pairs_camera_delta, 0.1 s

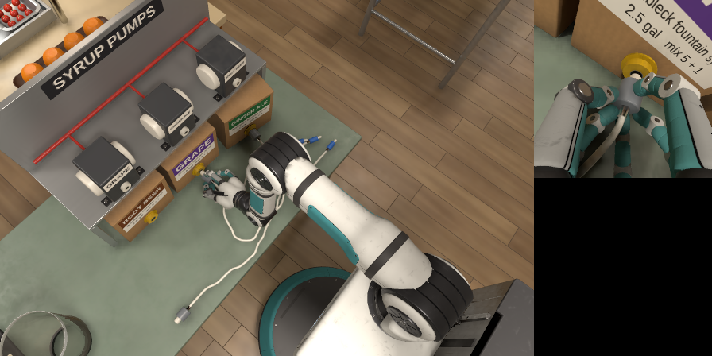R -181 13 1367, -66 -34 67, 74 -44 50, 21, tips 0 -21 147, 29 -9 147, 9 19 146, -8 11 143, -13 -4 143. Base. Camera 1321, 4 -38 -93

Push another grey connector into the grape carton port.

position x=-6 y=-5 z=+2 grip=-16 thumb thumb_x=+0 thumb_y=+6 thumb_z=-3 index index_x=-10 index_y=+2 index_z=-4 middle middle_x=-1 middle_y=-9 middle_z=-4 ring ring_x=+1 ring_y=+0 ring_z=+0 little little_x=-1 little_y=-1 little_z=+1 | base forward=+0 left=+0 turn_left=+0.0
